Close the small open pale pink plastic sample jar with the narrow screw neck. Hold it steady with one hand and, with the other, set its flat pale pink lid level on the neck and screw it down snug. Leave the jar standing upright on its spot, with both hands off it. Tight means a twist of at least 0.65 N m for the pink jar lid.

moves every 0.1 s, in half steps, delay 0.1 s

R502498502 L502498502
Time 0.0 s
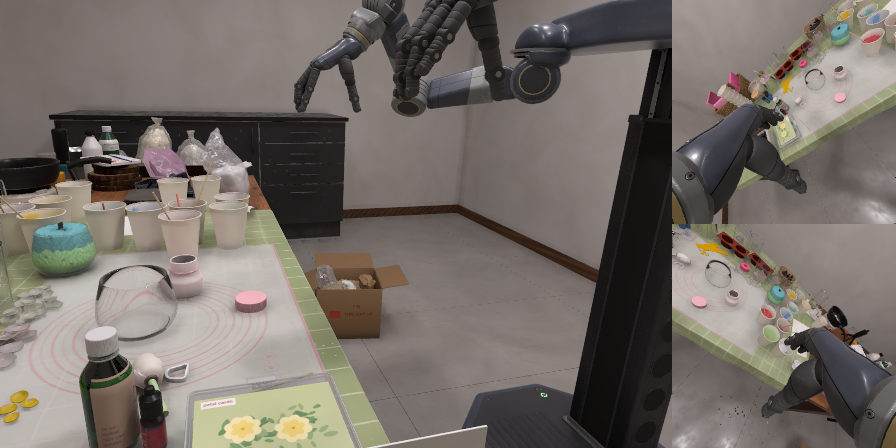C516 R497508488500600500404500473096t515488623i521606624m504606625r487607622l472604602e550500554 L533499378500600500596500527096t515512623i521394624m504394625r487393622l472396602e612491348

hold
Ri501500500r500489501l500498501
Ri502500500m501500500r500458494l502476507
R502500500i502500500m502500500r502437467l506446496 L502500500
Rm502500500r503450448l507439468
Rl505462455
Rl501489465
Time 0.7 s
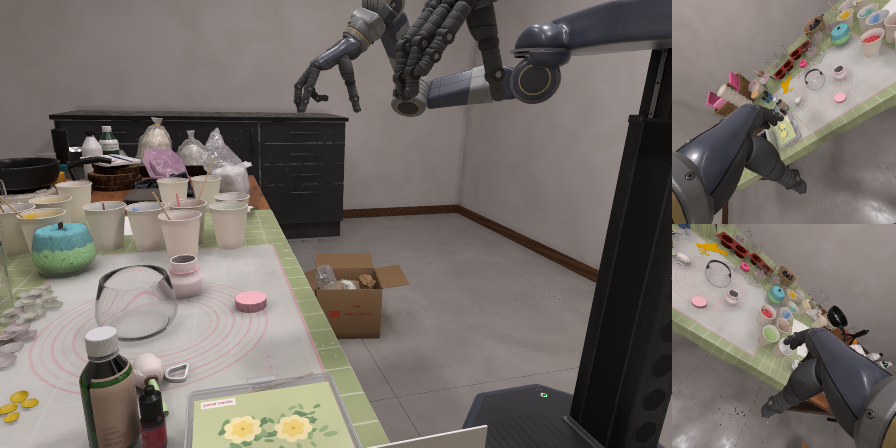C516 R497508488500600500404500473096t515488623i523605624m506606625r489543590l477549597e550500554 L533499377500600500596499527096t515512623i521394624m504394625r487393622l472396602e612492348

Rl500500486
Rr500500495l501500495
Rl501501496 Lm500502500
Rr500501497l500501497 Li498500500m500519499r500511501l500502501
Li496500500m500544485r500542494l502524507
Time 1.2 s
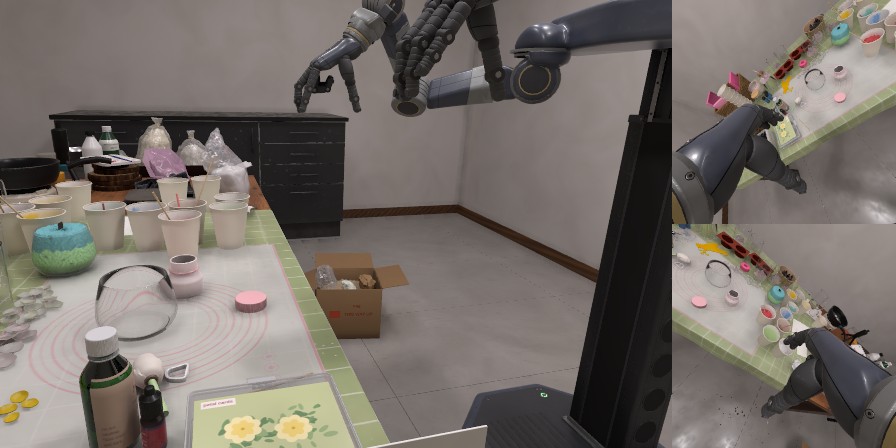C516 R497508488500600500404500473096t515488623i523606624m506606625r490540567l479538561e550500554 L533499377500600500596499527096t515512623i521394624m504394625r487393622l472396602e612492348

Li495500500m501555462r502563467l506554496
Lm502541456r503550448l507561468
Li498500500m502517469r502523457l505538455
Lm501504488l501510466
Lm500501494l500499484
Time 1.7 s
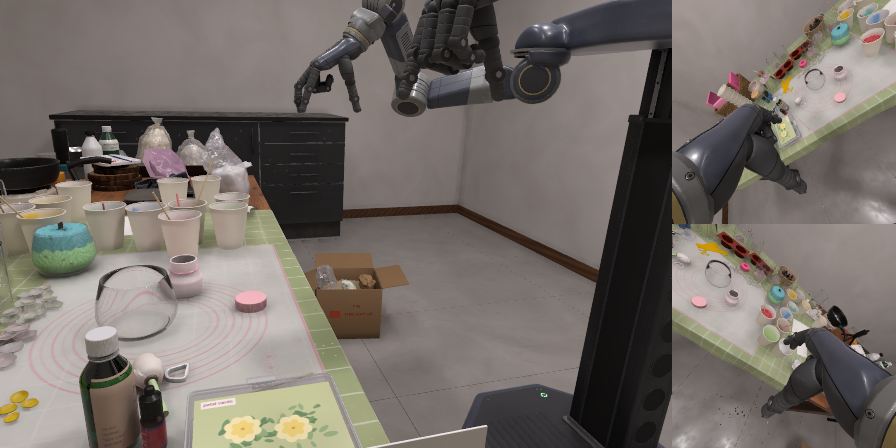C516 R497508488500600500404500473096t515488623i523606624m506606625r490540566l479539560e550500554 L533499377500600500596499527071t515512623i516396624m506456581r490460575l479462577e612492348

Lm500500496r500500498
R502502502 L502502502r500499496l501500496
R502510502e500512498 L502510502e498512500
R502522500e498524498 L502522500m500500499r500500498e498524500
R502534500e498536498 L502534500r500500499e498536500
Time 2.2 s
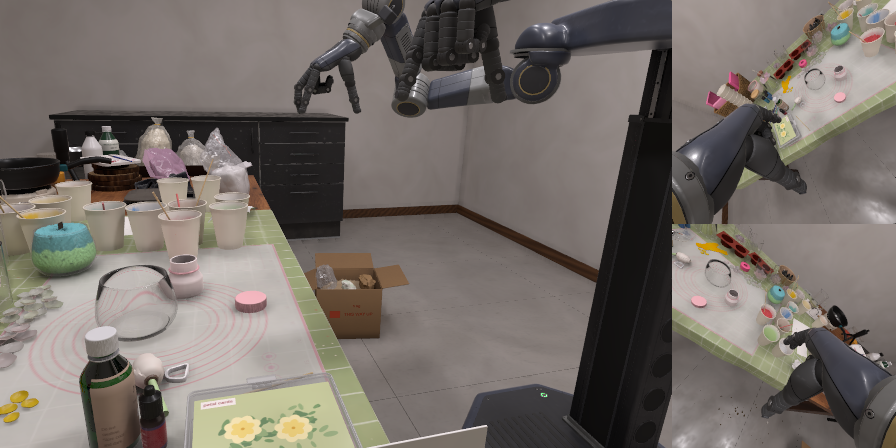C516 R497509488500600500404500473096t515488623i523606624m506606625r490540566l479539560e550502554 L533500378500600500596500527072t515512623i515394624m506456575r490460567l479461560e612493348

R502542500e498544498 L502542500e498544500
R502548502e500550498 L502548502e498550500
R502554502e502554500 L502554502e500554500
R502546502e500544500 L502546502e500546500
R502542500e500542500 L502542502e500542500
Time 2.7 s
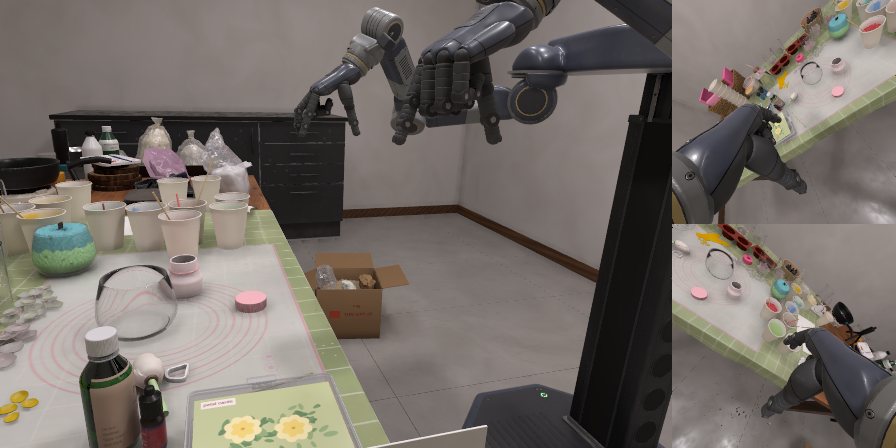C516 R497521488500600500404500473096t515488623i523606624m506606625r490540566l479539560e550514554 L533513378500600500596499527072t515512623i515394624m506456574r490460566l479461559e613505348

R502538500e498540498 L502538500e498540500
R502542500e500544498 L502542500e498544500
R502536500e500538498 L502536502e498538500
R502530500e500532498 L502528502e496532500
R502526502e498528498 L502526500e498528500
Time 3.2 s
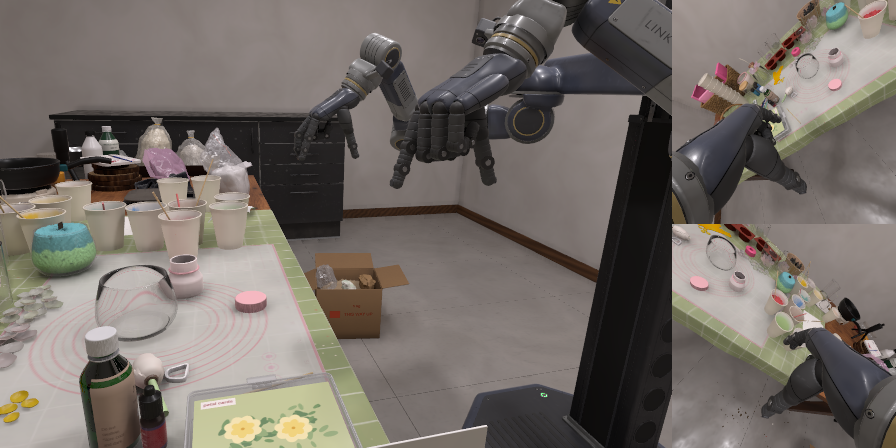C516 R497533488500600500404500473096t515488623i523606624m506606625r490540566l479539560e550525554 L533524378500600500596499527072t515512623i515394624m506456574r490460566l479461559e613516348

R504536502e500538500 L502536500e498538500
R502536502e500538498 L502536502e498540500
R502530500e498532498 L502530502e498532500
R502534500e498536498 L502534502e498536500
R502542502e500544498 L502542500e498544500
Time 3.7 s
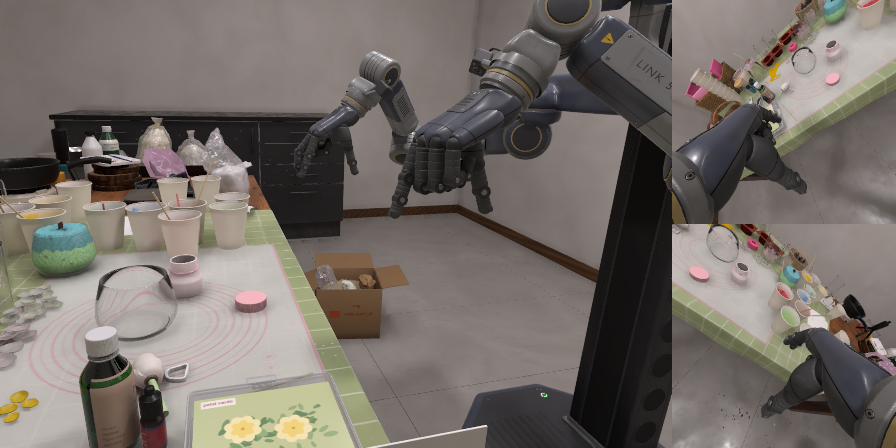C516 R497542488500600500404500473096t515488623i523606624m506606625r490540566l479539560e550534554 L533533378500600500596500527072t515512623i515394624m506456574r490460566l479461559e613525348

R500538502e500540498 L502536500e498538500
R502534500e500536500 L502534502e498536500
R502530500e498532498 L502530502e498534500
R502522500e498528498 L502522500e494528501
R502510502 L502510500
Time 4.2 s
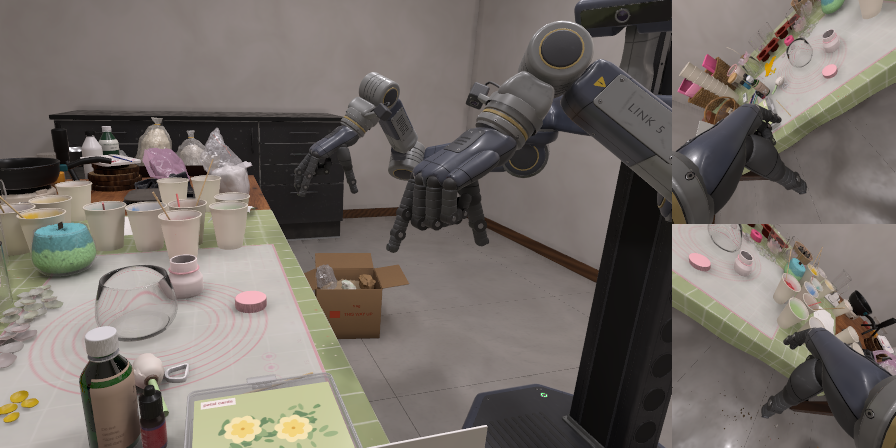C516 R497552488500600500404500473096t515488623i523606624m506606625r490540566l479539560e550545554 L533543378500600500596500527072t515512623i515394624m506456574r490460566l479461559e613536348

hold
hold
hold
hold
R488500481492506501500t500502501i500497501m500498500 L483504510504496504500t500498500i500501500
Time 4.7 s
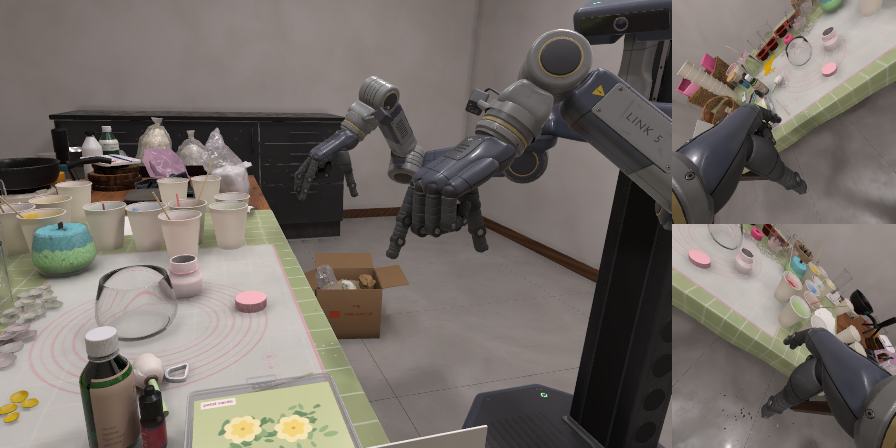C516 R497553488500600500404500473096t515488623i523606624m506606625r490540566l479539560e550546554 L533545377500600500596500527072t515512623i515394624m506456574r490460566l479461559e612538348

R475502463482514504500t500510501i500487501m500490500 L464506518511490507500t500490501i500509501
R461504444472520505500t500511501i500486501m500488500 L447512526515484508500t500487501i500512501
R451504429467524508500t500512501i501490500m500488500 L433516532520482512500t500485501i500515501
R442506416463528508500t500506501i500501500m500498500r500500499 L422520539520480514500t500494501i500506501
R437510409461528509500t500517501i500494501m500493500r500500497l500501498e483522440 L414522542522480514500t500484500i500517500m500500498r500499498l500500499e449514532
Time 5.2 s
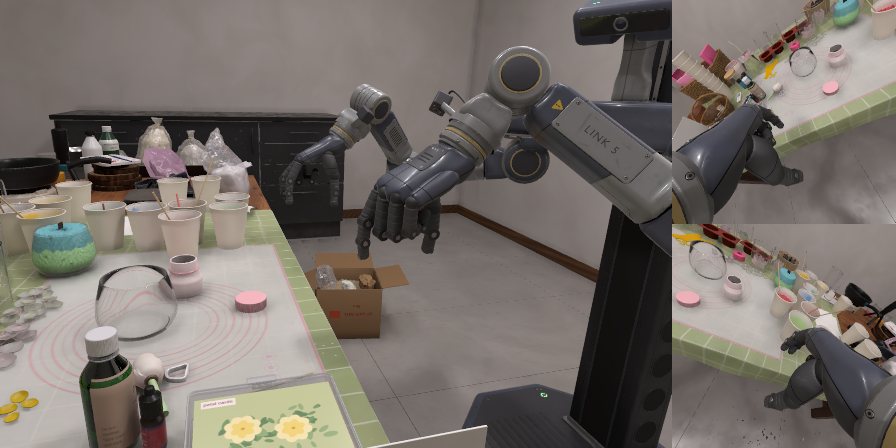C516 R487554473494598479401492491076t515501625i524591626m506593625r490540566l479539560e547550546 L519548384492599513592502539049t515497624i515410625m506456574r490460566l479461559e605540352

R435512407461528509500t500503500i500498500m500498500r500500499l501500500e485522437 L410524543522480514500t500495500i500504500m501500500r500500499l500500501
R433514407461530509500t500512500i500492500m500492500r500500499l501500499e488522431 L412526541522478514500t501484499i501514499m500500498r500500498l500500499
R431518408461530509500t500493499i500502499m500501500r500500502l500500501e491522425 L412530541522478514500t500504500i500495500m500500501r500500501l500500501
R431522410461530511500t500494499m500501500l500500501e495520422 L412534539522478516500
R434526415461530511500 L415538534520478516500i499492500
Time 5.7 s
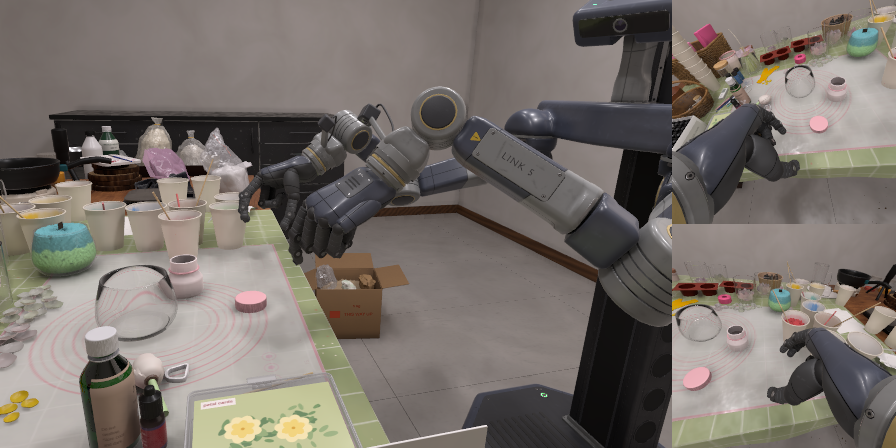C516 R468558446478583449403488521064t515509625i523588626m506589625r490540566l479539559e543556528 L494556396477593530582502557035t516487625i516419626m506456573r490460565l479461559e592545363

R435528423463528508500 L423538529520480514500
R442528436467524508500 L436538522520482512500
R452528451471522508500 L451538512516484512500
R464524468479516507500 L466532506511488509500
R475518479486510504500 L480524500507492505500
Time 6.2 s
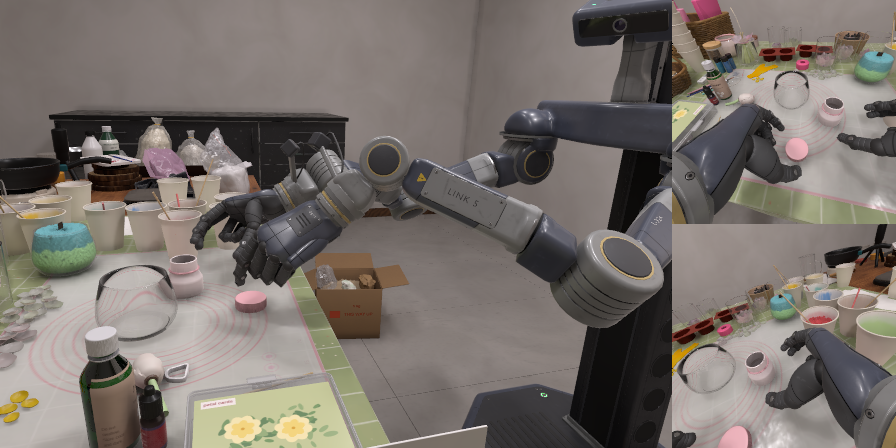C516 R451565428460563433411492546071t515503624i523590625m506590625r490540566l479539560e544559508 L475566402462584539572500570043t515493625i515414625m506456574r490460566l478461560e584552373

R487510491 L490512501
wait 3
R502498502
hold
L504496500
R502496502
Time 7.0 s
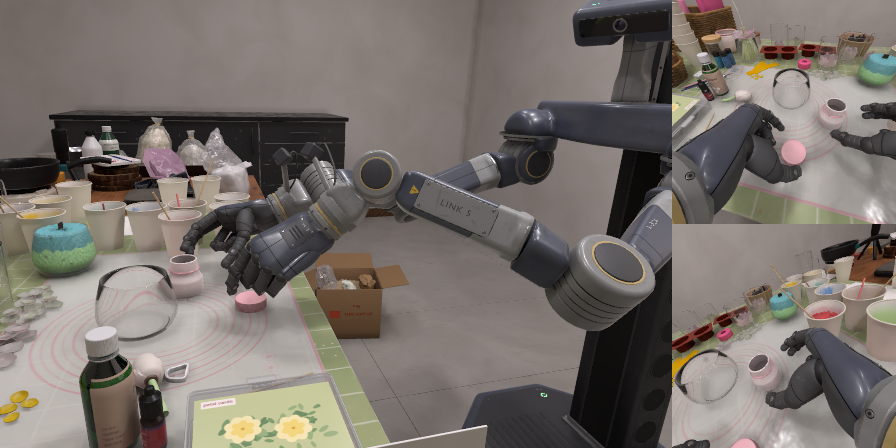C516 R448567426457560432413493549071t515503624i523590625m506590625r490540566l479539560e545559504 L473569402459582540570500572043t515493625i515414625m506456574r490460566l478461560e583554375

hold
L502498502
R502498502
hold
R500504496t500503500i500498500m500499500 L498504504t500499500i500502500
R492514485t500509500i500496500m500496499r500500498l500500499 L495514511t500489499i501512499m500500498r500500498l500500498
R485524474t500503500i500498500m500498500r500500499l500500499 L491524513t500498500i500503500m500500501r500500499l501500500
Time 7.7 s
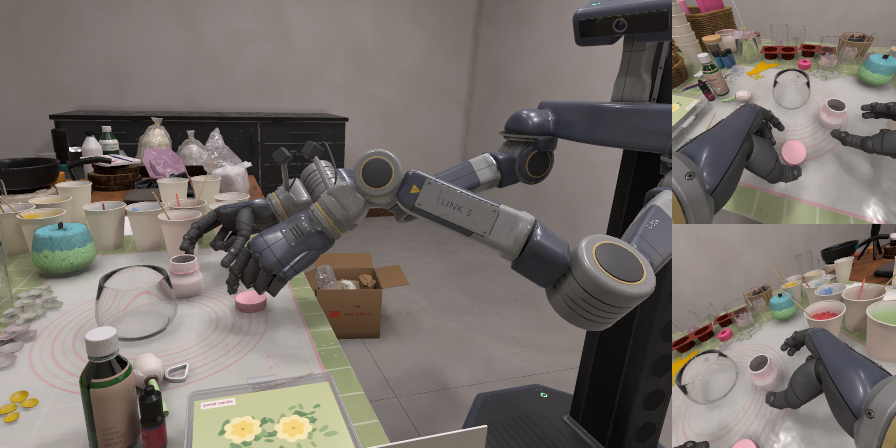C516 R448567425457560432413493549071t515504624i523590625m506590625r490540566l479539560e545559504 L473569403459582540570500572042t515492625i515414625m506456574r490460566l478461560e583554375

R482526470t500499500l501500500 L493528509t501486499i501513499m500500498r500500498l501500499e497504506
R485522474r500500501l500500501 L497526506t500503500i500495500m500500501r500500501l500500501e500508504
R489516479 L500520502e500510504
R494512487t500505500i500495500m500495500 L502514504t499497500i499504500l500500501
L502508502t500495500i500505500
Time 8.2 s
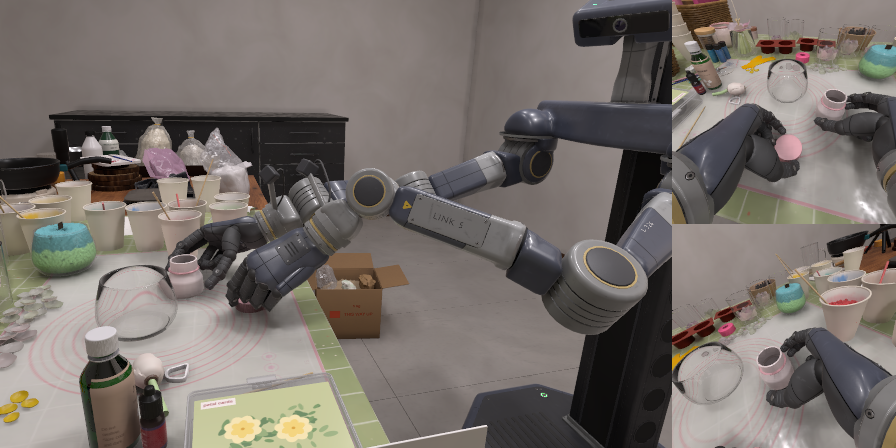C516 R443574418458560432413493549066t515506624i523588625m506588625r490540566l479539560e547555493 L471576405459582540570500571034t515486624i516419625m506456574r490460566l478461559e583556377

R502500500t500505500i500495500m500495500 Lt500495500i500505500
Rt500504500i500495500m500495500 Lt500499500
Rt500504500i500495500m500495500 Lt501487498i501514498m500500499r500500499l500500499
Rt500504500i500495500m500495500 Lt502474494i503526494m500500497r500500497l501500497
Rt500499500i501500500m500495500 Lt503466489i504533489
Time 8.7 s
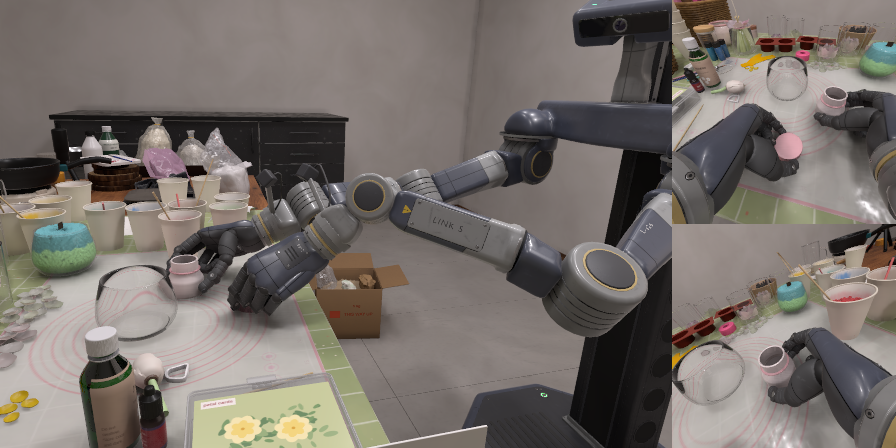C516 R443575417457560432413493549052t515513624i523580625m506580625r490540566l479539560e547554491 L471577405459582540570500572027t515482624i515425625m506456574r490460566l479461560e583557377

Rt500505500i500498500m500498500 Lm500500497r500500497l501499497
Rt501520497i499492499m500492498r500500497l500500498 Lt503466489i505533488m500500497r500500497l501500497
Rt502533493i498485498m500487496l501500497 Lm500500497l500500498
Rt503535491i498483497m500484495r500500497 Lt502466489m500500497r500500497l500500498
Rt503535490i498481496m500482494r500500497l501501497
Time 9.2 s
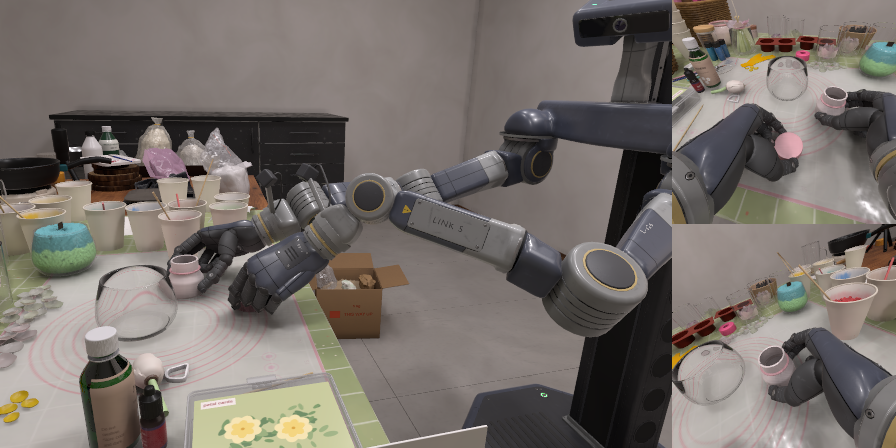C516 R443574417457560432413493549048t515515624i524579625m506578626r490540564l479539558e547554491 L471577405459582540570500572024t516480624i517426625m506456569r490460561l479461555e583557377

Lm500500497r500499497l500499498
Rr500500497l500500498
Rr500500497l500500498 Lt506466489m500500497r500499498l500499498
hold
Rr499501497l500501498
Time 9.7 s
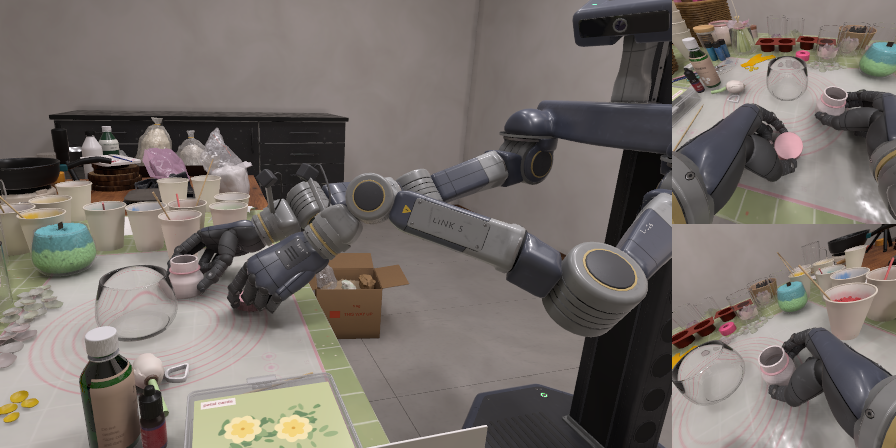C516 R443574417457560432413493549047t515516624i524578625m506578625r491540560l479540554e547554491 L471577405459582540570500572024t513480624i518426625m506456565r490459558l478460552e583557377

Lm500499499r499499499l500499499
hold
R504500504t502534490r500501499l500501498
Lt506466489r500498499
hold
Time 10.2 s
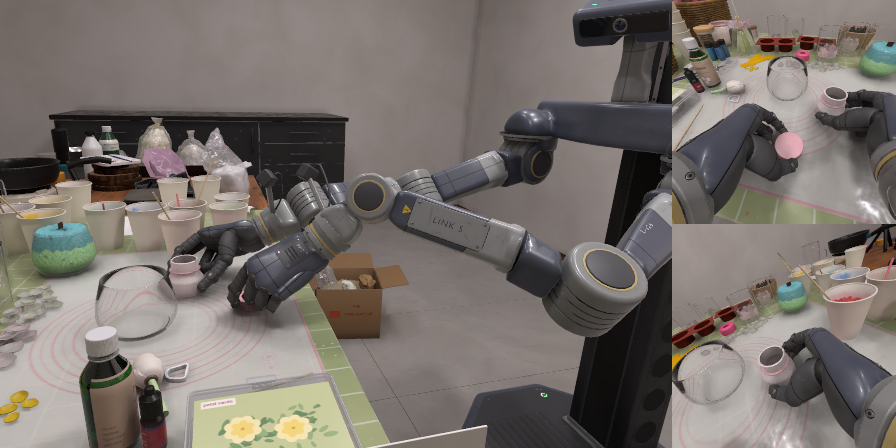C516 R443575417457560432413493549047t515516624i524578625m506578625r490542557l478541552e547554491 L471577405459582540570500572025t515480624i518426625m506455563r490458556l478458551e583557377

Rr500501499
hold
R504496504 L502496502
R513484505 L504484502
R525468507 L508468503500498500500
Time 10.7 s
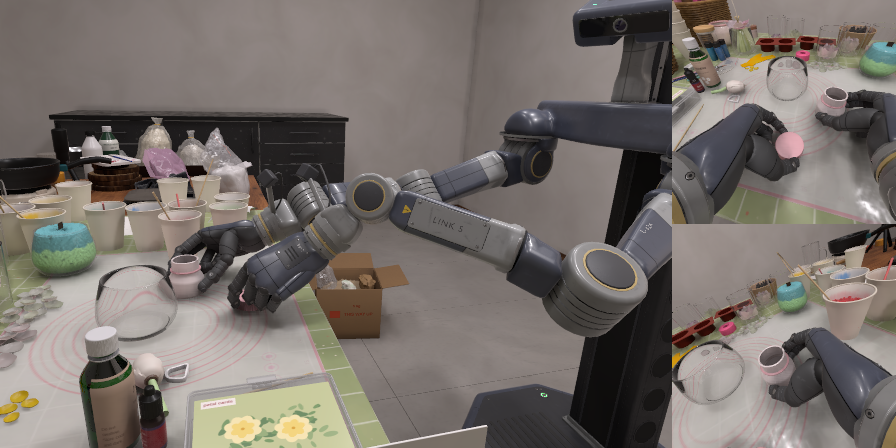C516 R443574417457560432413493549047t515516624i524578625m506578625r490542556l478542551e547554491 L471577405459582540570500572025t517481624i518426625m506455563r490457556l478458551e583557377

R546462513e490518548 L517452504500494500500
R569464518500498500500 L527442505500490500500
R587476522500490500500 L543438509500486500500
R600484526498480500500 L560440513500482500500e506480483
R604492528498472500500 L570448516500480500500e508482483
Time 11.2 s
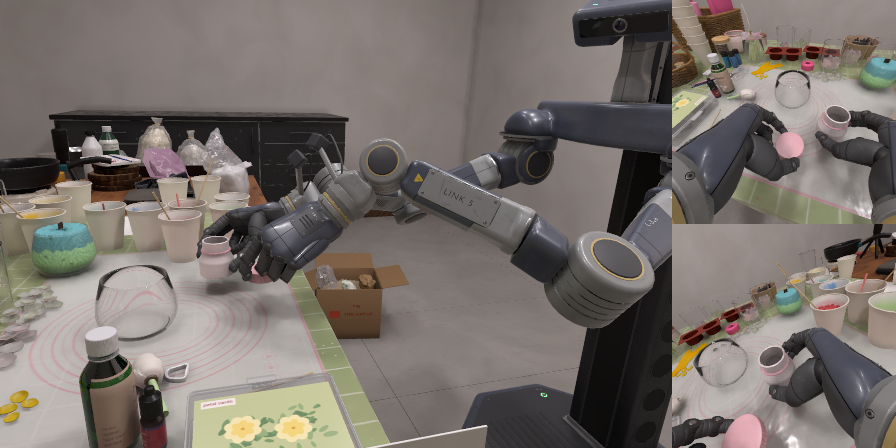C516 R457567421459560431412493546047t515516624i524578625m506578625r490543556l478542551e545562506 L477564406456582537565500576025t517481624i518426625m506455563r490457556l478458551e583552375

R606498528500468500500 L577460521500478500500e507488487
R604502528500464500500 L581472525500478498500e505494491
R604506526500464500500 L584482528500478498500e502494496
R604506526500464500500e532534567 L584486532500478498500
R604510524500464500500e534530562 L583492537500480498500
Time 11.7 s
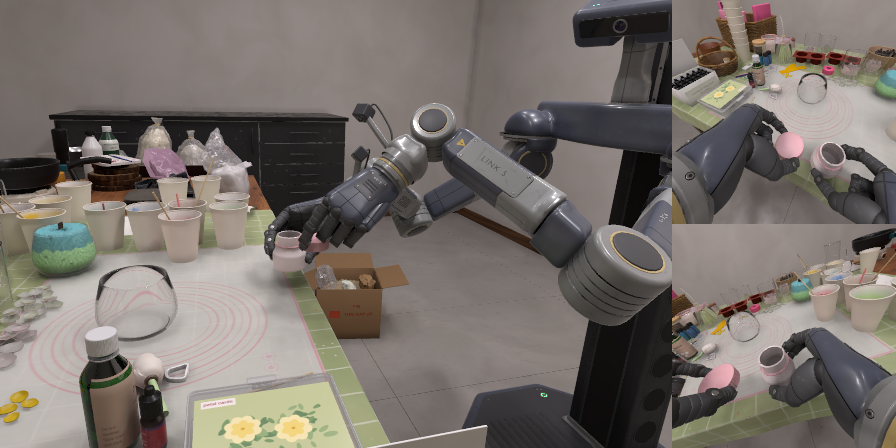C516 R486567428480559422402493520047t515516624i524578625m506578625r490543556l478542551e551576526 L497554411449582527548500588025t517481624i518426625m506455563r490457556l478458551e585549371

R595510523500464500500e533526557 L575496539500480498500
R587510522500464498500e532520551 L567500538500478500500
R573508518500466498500 L557500536502480500500e482482522
R560506513500468500500 L546500533502484498500e490434503
R546506511500474500500e510498519 L533500524500486498500e496414496
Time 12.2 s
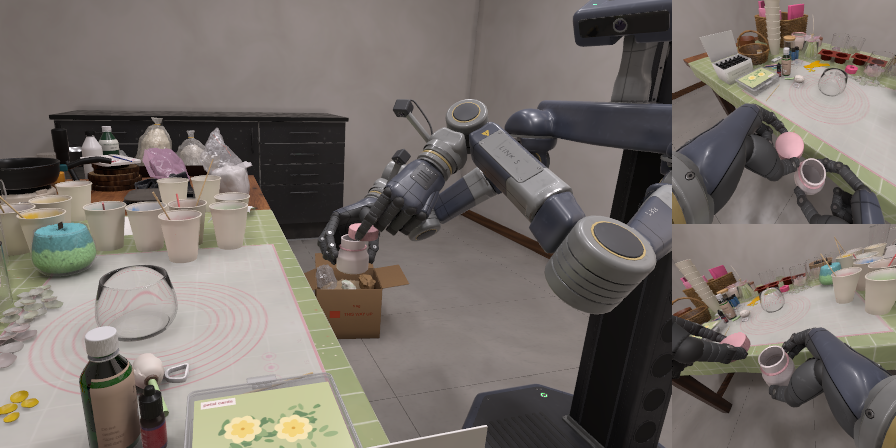C516 R511570434506559420401493488047t515516624i524578625m506578625r490543556l478542551e560583541 L516553420444581517529500596025t517481624i518426625m506455563r490457556l478458551e581547375

R533504508500480500500 L526500513500488498500e500428500
R517502504500488500500 L515502508t505465489e500466502
Le500488502
hold
R502498500
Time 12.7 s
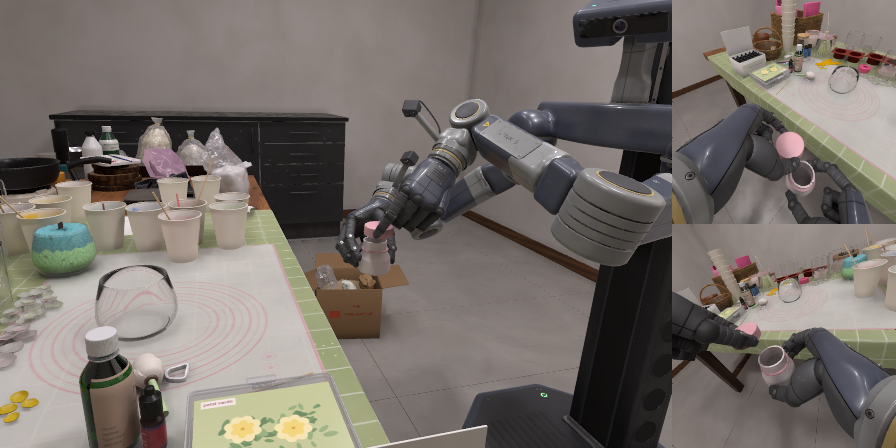C516 R519571436518560422404493473047t515516624i524578625m506578625r490543556l478542551e563583546 L522553424444582513522500598025t519481624i518426625m506455563r490457556l478458551e581532375

L502498502
L502500518498500498500e491492513
L500502534e483480530
L499506542496500498500t501466489e482476534
L501510542496500498500e482480536
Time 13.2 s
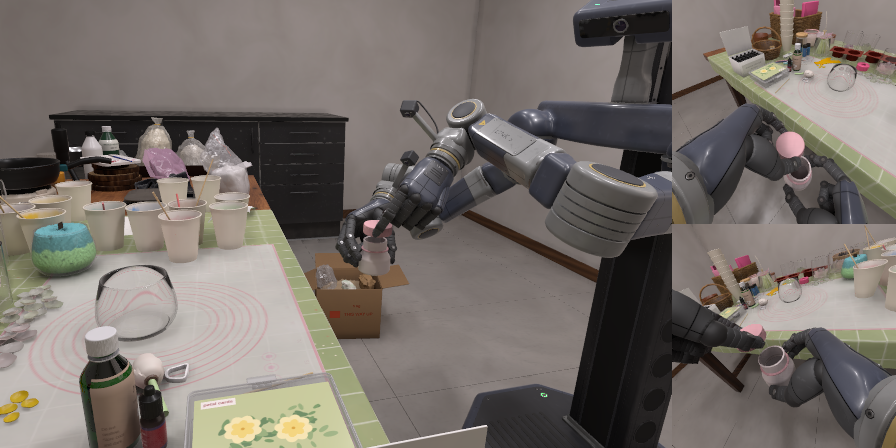C516 R519571436518560422404493473047t515516624i524578625m506578625r490543556l478542551e563583546 L521553427445583512522500598025t520481624i518426625m506455563r490457556l478458551e579530378

L502516530498500498500e487486530
L502520514498500498500e495490513
L502518504498500498500e499492506
L502514500e502492498
L502514500e502492500
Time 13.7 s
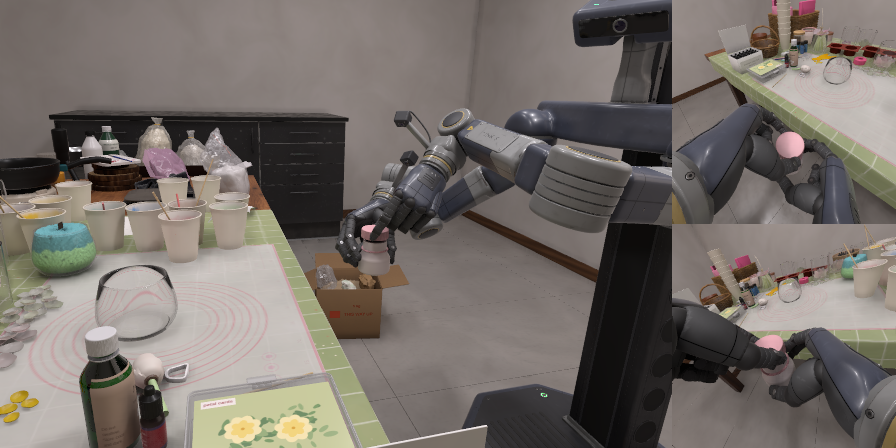C516 R519571436518559422404493473047t515516624i524578625m506578625r490543556l478542551e563583546 L521558434446584509521503598025t519481624i518426625m506455563r490457556l478458551e577526384

L502512500e504490496
L502508500e504490496
L502504500e504486498
L502502500
hold
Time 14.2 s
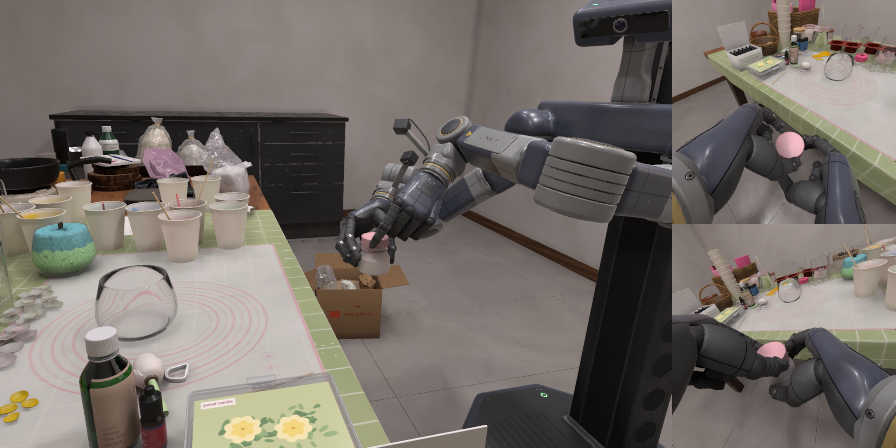C516 R519571436518560422404493473047t515516624i524578625m506578625r490543556l478542551e563583546 L521561434446584509521503598025t519481624i518426625m506455563r490457556l478458551e577523383

hold
L502500498500514500500
L502500496500528500500
L501500494500538500500
L499500494502546500500t500466489e541502439
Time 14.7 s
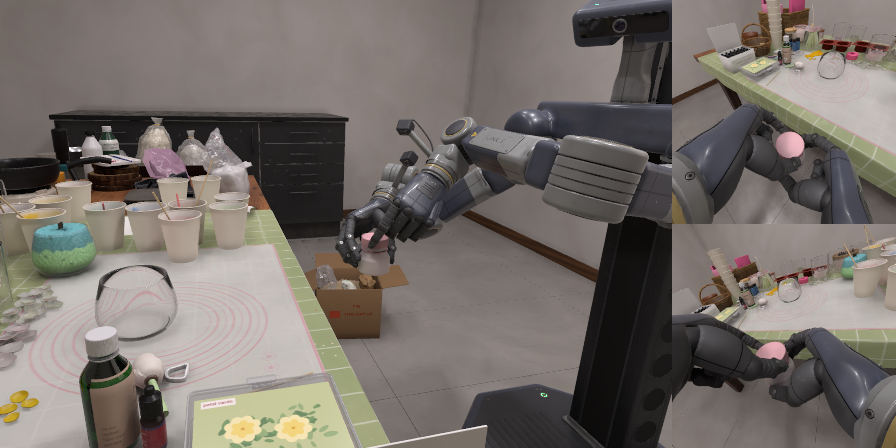C516 R519571436518559422404493473047t515516624i524578625m506578625r490543556l478542551e563583546 L521561434448584514531503595025t520481624i518426625m506455563r490457556l478458551e580523379

L497500494502552500500
L497498494500558500500
L497498494500560500500
L495500495500560500500e557532441
L496500496500560500500
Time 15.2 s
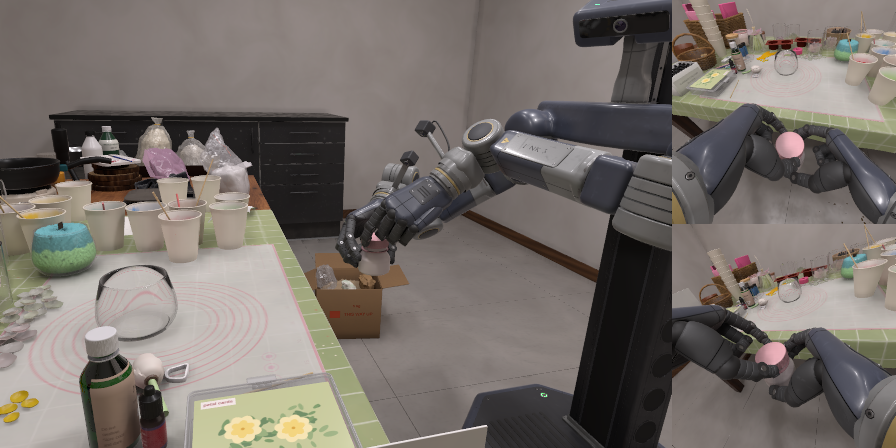C516 R519571436518559422404493473047t515515624i523578625m506578625r490543556l478542551e563583546 L521561433462584538573502569025t519481624i518426625m506455563r490457556l478458551e593527362

L496500498500560500500e546530462
Rt504535491i499482497 L494500499502560502500
L492498499502560502500
L494498499500560502500
L494500501500560502500
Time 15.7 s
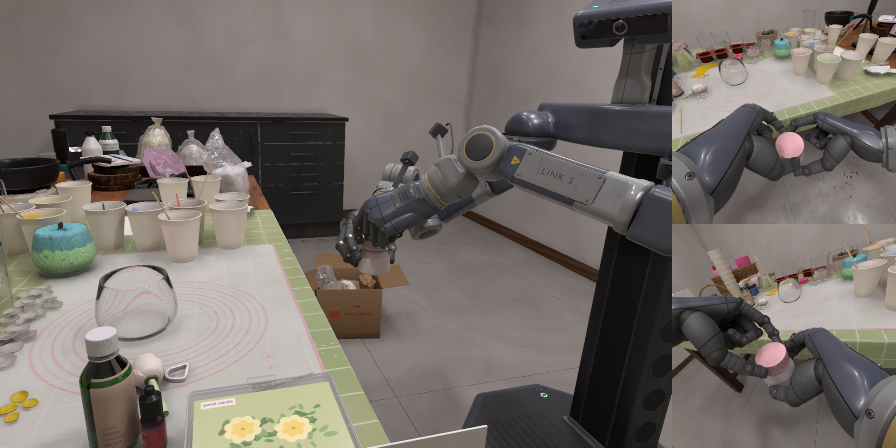C516 R519571436517559422404493474047t515515624i524578625m506577625r490543556l478542551e562584546 L520561433488584554598502519025t518481624i518426625m506455563r490457556l478458551e604536353

L494500503500560502500e478534517
L495500505498560502500
L495500505498560502500
L495500507500560500500
L495498507500556502500
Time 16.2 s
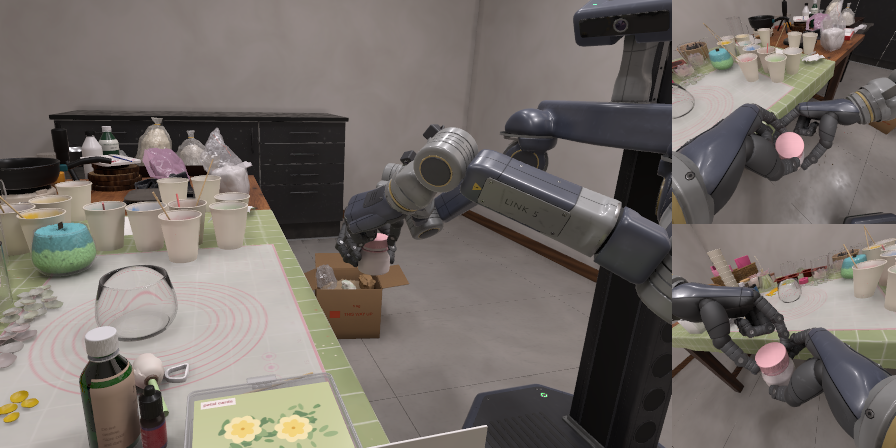C516 R519571436517560422404493474047t515516624i525578625m506578625r490543556l478542551e563583546 L519561433518583552593502464025t518481624i518427625m506455563r490457556l478458551e597545358

L497498506500550502500
L499498506500542502500
L499500506498534502500
L500498504498520500500
hold
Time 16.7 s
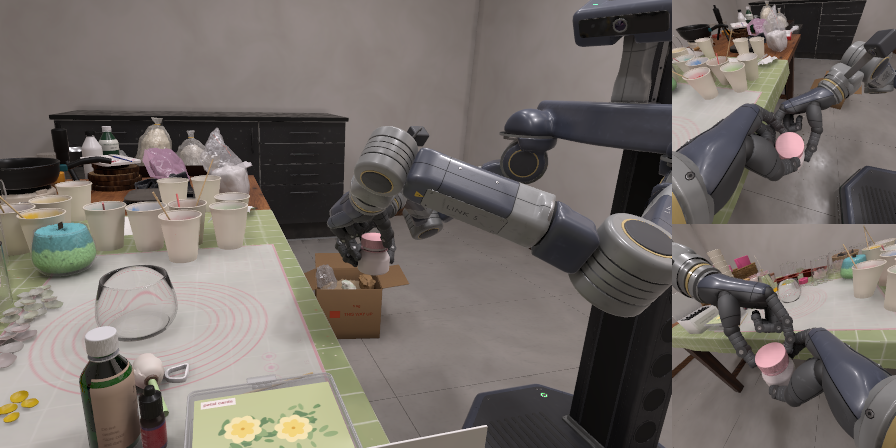C516 R519571436517560422404493474047t515515624i525578625m506578625r490543556l478542551e563583546 L518561434538583540570503429025t519481624i518427625m506455563r490457556l478458551e585545370

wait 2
Lt499482496i500517496
Lt499500500i500501500
Lt500501500i500499500
L502500502t500502500i501497500
Lt500502500i501496500
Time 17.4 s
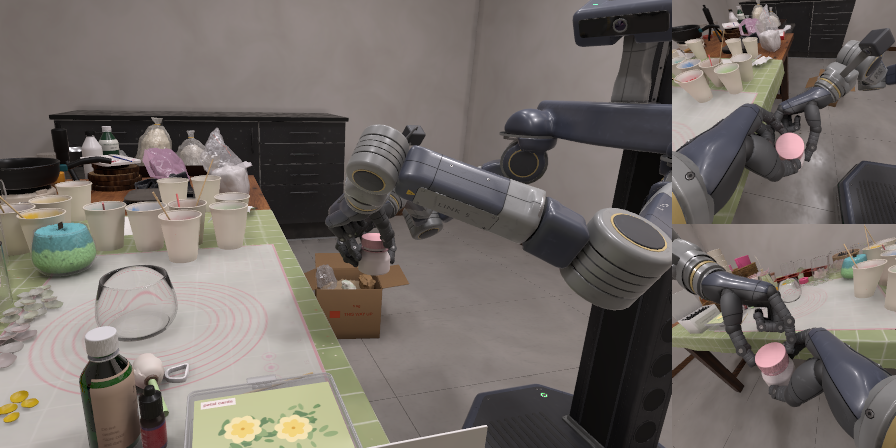C516 R519571436518559422404493473047t515515624i525578625m506578625r490543556l478542551e563583546 L518561434539583539568502427029t519484625i517426625m506455563r490457556l478458551e584544371

Lt499506499i500493500m500501503r500501502l500501501
Lt497505499i498493500m500500506r500504504l501503503
Rt505535490i498481496 Lt497502500i498493500m500500506r500501505l501502505
L502496500500492500500t497499500i497493500m500500506r500501503e509494489
L504490498500476500500i497493500m500501505r500499504l500500502
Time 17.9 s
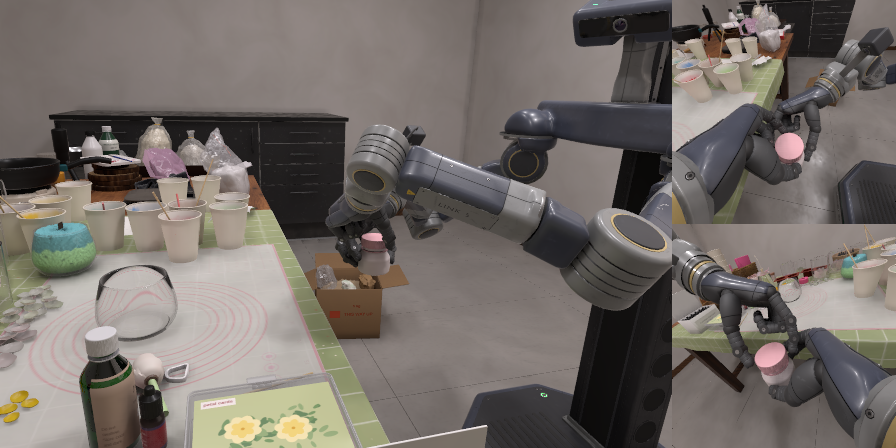C516 R519571436518559421404494473047t515515624i525578625m506577625r490543556l478542551e563583546 L518561434539583539568502426037t517490624i517420625m506456568r490459559l478461554e584544371

L505486495500458500500t499498500i497493500m500501504r500499503l500499503
L507488493500440500500r500499503
L507492493500428500500r500500502l500500502
L507494495500422500500l500500501e562472446
L510498499500422500500i499496499r500501501e551448456
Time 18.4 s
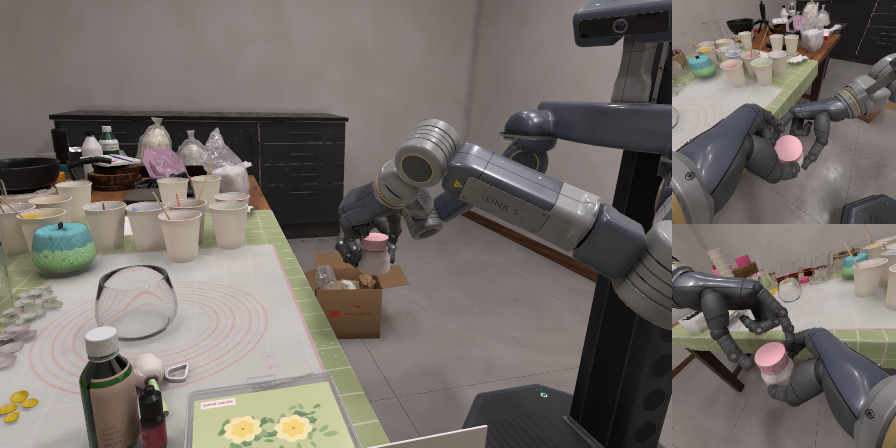C516 R519571436518559422404494473047t517515624i525578625m506577625r490543556l478542551e562583546 L519559433520583551592502462036t515487624i514417626m506457574r490458564l478460558e596544359

L512500501502426498500r500501501l501500501e533444476
Rt502535490 L512500503504430498500i501502500e511452495
L510498503502428500500i501506500r500501501e493448509
L510498503502424500500l500501501
L509496505502422500500
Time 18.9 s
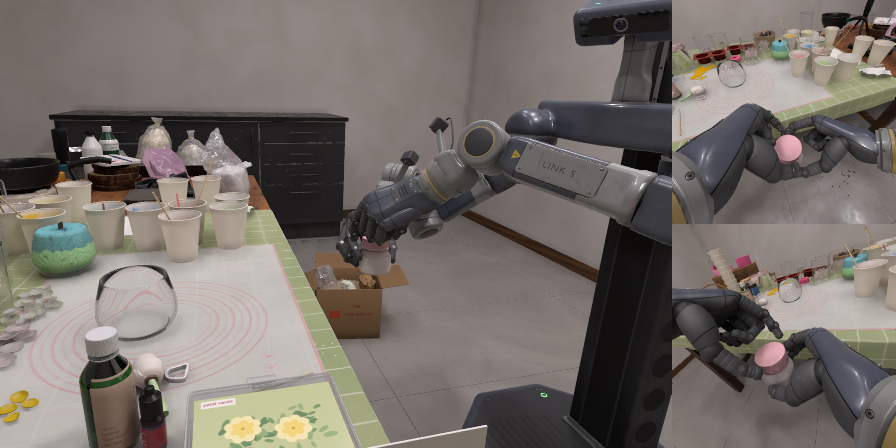C516 R519571436518560422404493473047t516515624i525578625m506577625r490543556l478542551e563583546 L520559433483583552595501530036t515487624i514416625m506457574r490460566l479460559e603530353

L507498507502418500500i501501500
L507498509500416502500e420456586
L505500509500420502500e424464592
L505502507502430500500t500496500i500505500e434482592
L503508506502440500500t500495500e447498581
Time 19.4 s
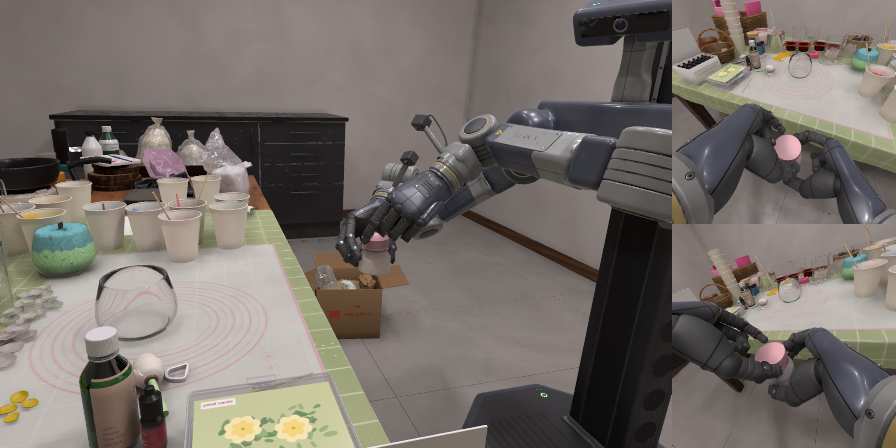C516 R519571436518560422404493473047t516515624i525578625m506577625r490543556l478542551e563583546 L520559434450582528550501587034t515487624i515419625m506457574r490460566l478461560e587519371

L503510506500452500500i500505500
L502506504500474498500t500496500i500504500
Lt500501500i500499500
Lt501488498i501512498m500500499r500500499l501499498
L502500500500502500500t502476494i503524494m500500497r500500497l501500497
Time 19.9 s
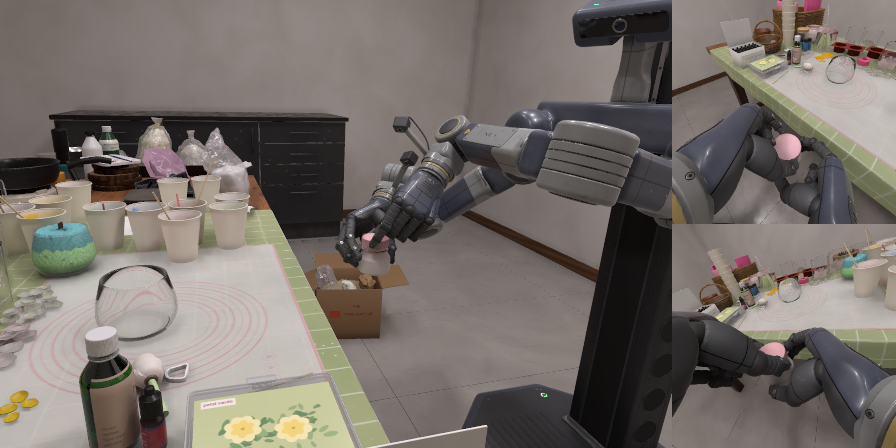C516 R519571436518560422404493473047t515515624i525578625m506577625r490543556l478542551e563583546 L520560434444582509518501598028t515483624i515423625m506457574r490460566l478461560e578519384

L502500500500512500500t503467490i504533490l501500497
L502500498500524500500m500500497r500500497l501500497
L502500496500536500500t503467490i504533489m500500497r500500497
L501500494500544500500m500500497r500500497l500500498e539500439
L499498494500554500500t502467490m500500497r500500497l500500498
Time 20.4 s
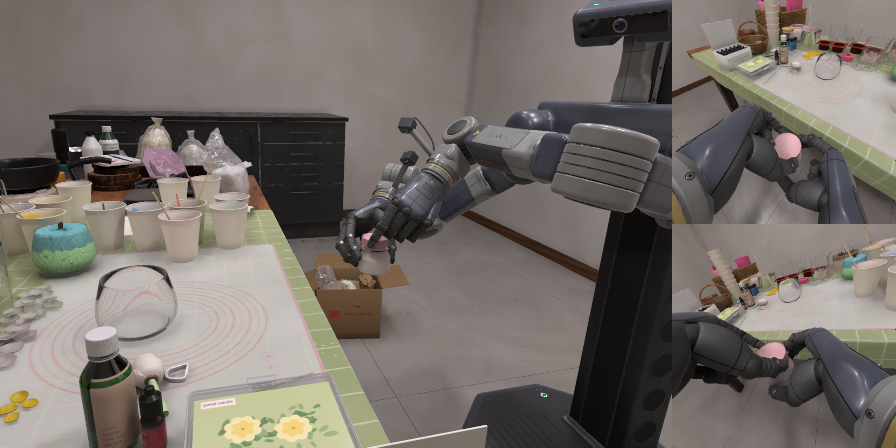C516 R519571436518559422404493473047t515515624i525578625m506577625r490543556l478542551e563583546 L520561434446582519534501594024t516480624i515426625m506457570r490460562l479461556e581520378

L497498494500560500500
L497500494502562500500m500500497r500499497l500499498e560524430
L498500496502562500500
L496500498500562500500
L496500498500562500500m500499498r500499499l500499499e544536461
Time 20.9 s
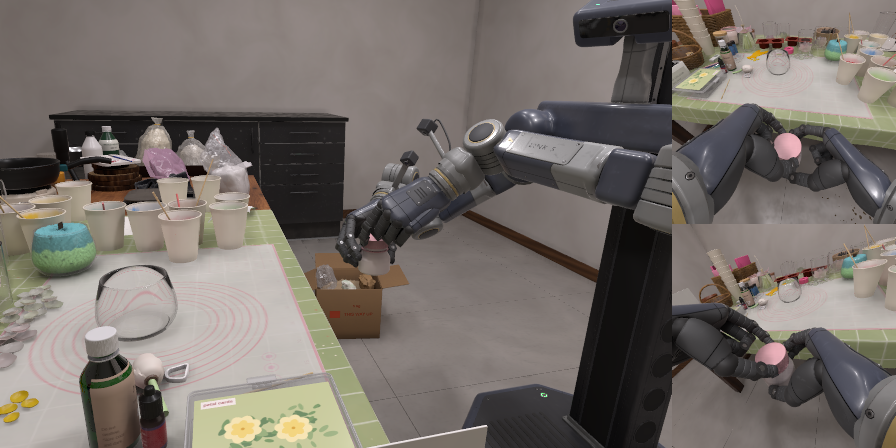C516 R519571436518559422404493473047t515515624i525578625m506577625r490543556l478542551e563583546 L520561434465582544578500563024t516481624i515426625m506457565r490460558l479460553e596524359

L496500498500562500500
L494500499500562502500
L494498499500562502500m500499499r499499499l500499499
L494498501500562502500
L494498503500562502500
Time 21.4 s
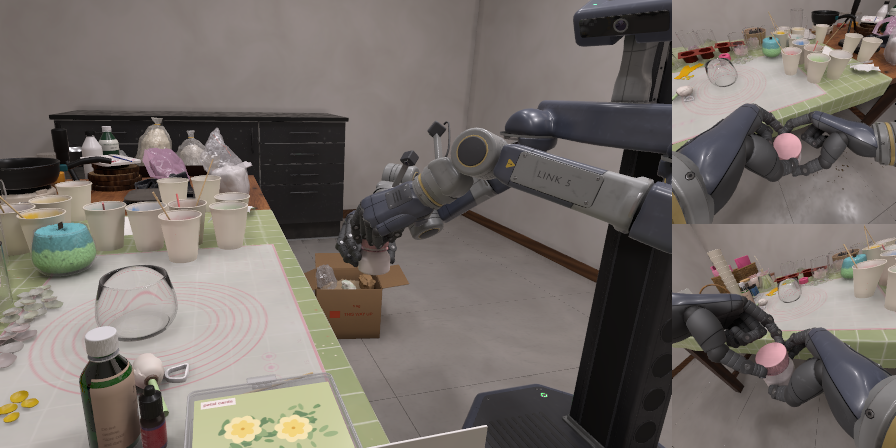C516 R519571436517559421404493474047t516515624i525578625m506577625r490543556l478542551e563583546 L519561434495582557599499510025t516481624i515426625m506456563r490459557l478459552e604535353

L494500503498562502500t501469491i504529492r500499499e461536529
L496500504498562502500t501466489i504532490
L497498506500562500500
L497498506500558500500
L499500506498552502500
